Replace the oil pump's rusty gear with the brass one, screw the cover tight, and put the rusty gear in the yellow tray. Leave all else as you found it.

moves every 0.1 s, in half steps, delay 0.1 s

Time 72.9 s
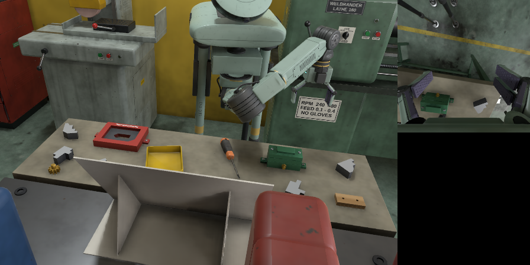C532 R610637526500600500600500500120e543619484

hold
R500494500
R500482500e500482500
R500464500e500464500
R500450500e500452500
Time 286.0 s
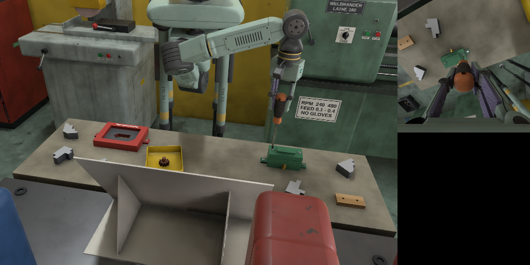C532 R568615477500600500416500554031e487588498

R485472486500496500500
R467468475498480499500
R444490452498460499500
R426506429500444500500
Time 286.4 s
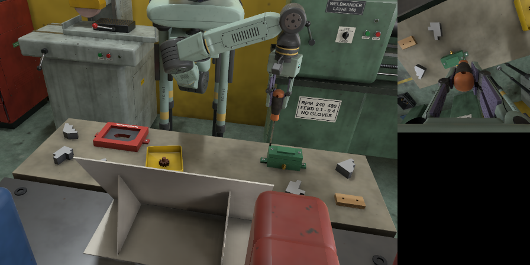C532 R563610473500600500411500546031e486587498

R414508419502434501500e454528494
R413508423500432500500e456514501
R419520431499440502500e458518501
R431538439498450501500e462530496
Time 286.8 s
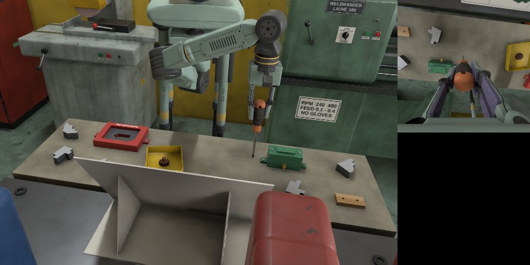C532 R546612457501600501400501502031e477593497

R458562462499468502500
R485570486500486500500
R498558499
R499540504
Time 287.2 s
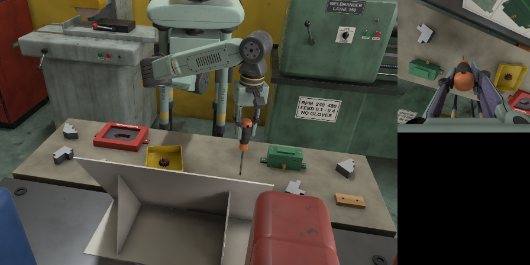C532 R538623450500600500402500482031e470600496

R499524512
R498516524
R496512540
R492518556
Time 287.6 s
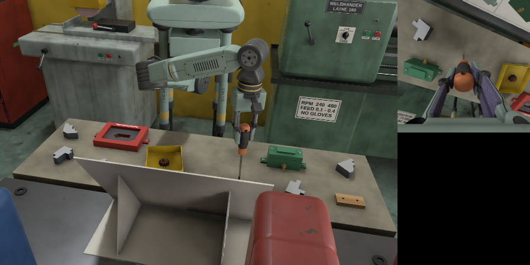C532 R538629454501600499402501482032e466603496

R488530571
R485542581
R485556583
R485562581502500501500
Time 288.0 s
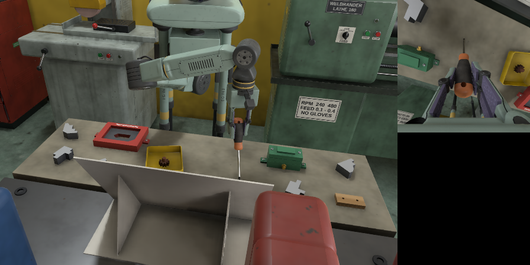C532 R536633467500600499402500482032e457604500

R487568573e456506528
R487578565e460504527
R490582553
R492580539
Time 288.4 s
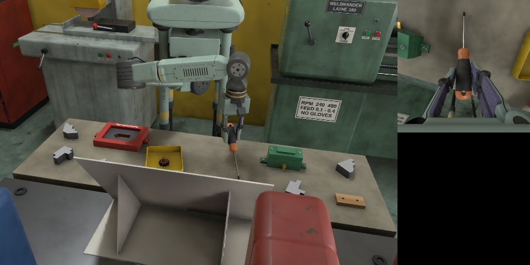C532 R533648482500600499402500482032e448607505

R495568526
R498546514
R500534508
R499528504502498501515
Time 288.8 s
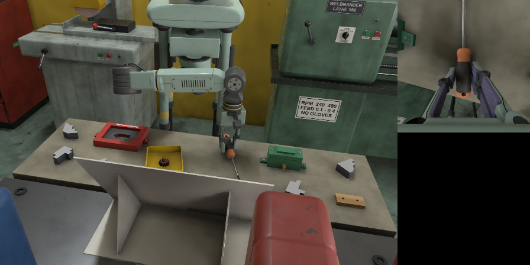C532 R532663488500600500402500482031e444612506

R499518502
R500506500500500500500
hold
hold
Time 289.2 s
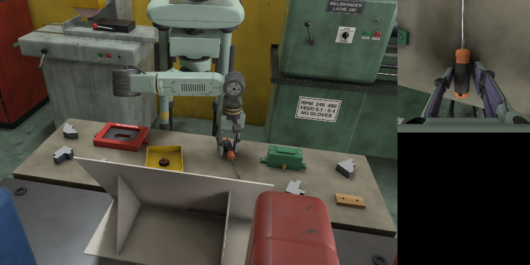C532 R532666489500600500402500482046e444614505

hold
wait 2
R500478500
R500452500
R500426500
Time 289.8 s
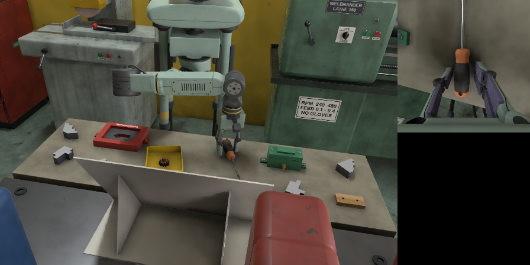C532 R532664489500600500402500482047e444613505

R499410502
R498404508
R494410521500500500540e505466514
R485426550500500500540
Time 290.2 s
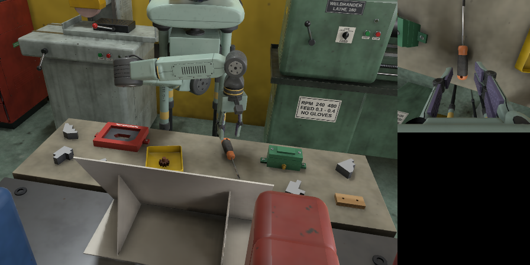C532 R532647489500600500402500482047e445605508

R476444574502500501540
R477466573502500501540
R483482556502500501540
R492494529502500501535
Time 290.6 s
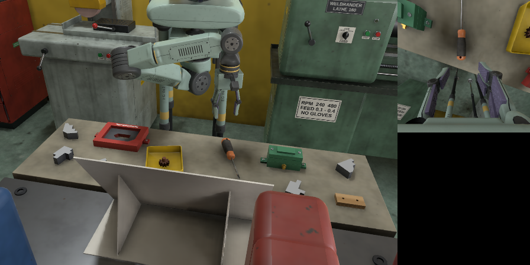C532 R528634502500600500402500482065e442600514

hold
hold
hold
hold
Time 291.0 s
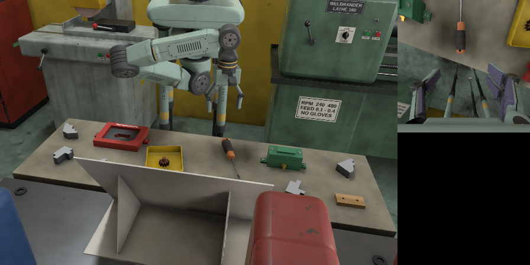C532 R527633505500600500402500482100e441599515

hold
hold
hold
hold
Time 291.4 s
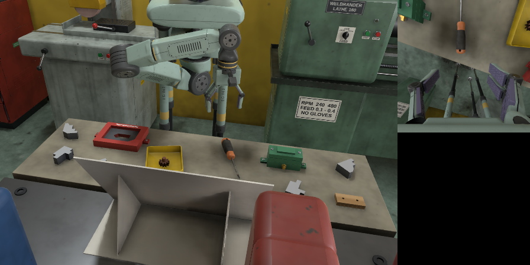C532 R527633505500600500402500482100e441599515

hold
hold
hold
hold
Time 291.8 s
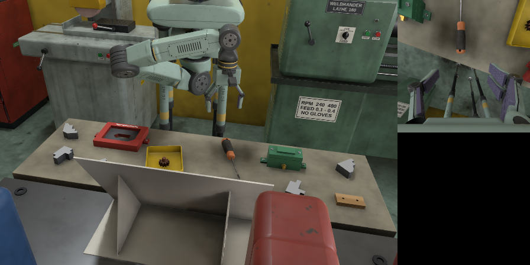C532 R527633505500600500402500482100e441599515

done
